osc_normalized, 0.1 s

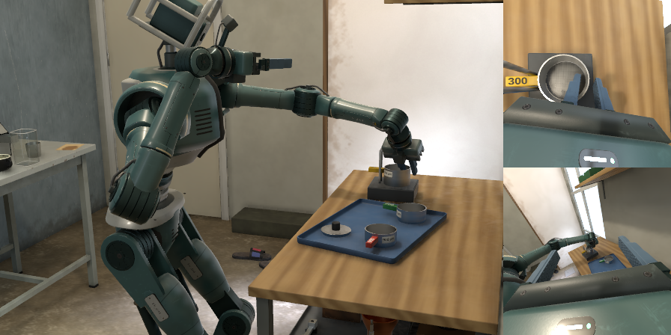R 335 -204 480, 56 82 -7, 82 -57 -4, 110. L 655 328 92, 21 53 -82, 94 -35 2, 26. Base. Camera 643 -1630 626, -23 94 -26, 97 23 -3

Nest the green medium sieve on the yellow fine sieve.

[0.000, 0.000, 0.000, 0.000, 0.000, 0.000, -1.00, -0.003, -0.006, 0.043, 0.000, 0.000, 0.000, 0.52, 0.000, 0.000, 0.000]
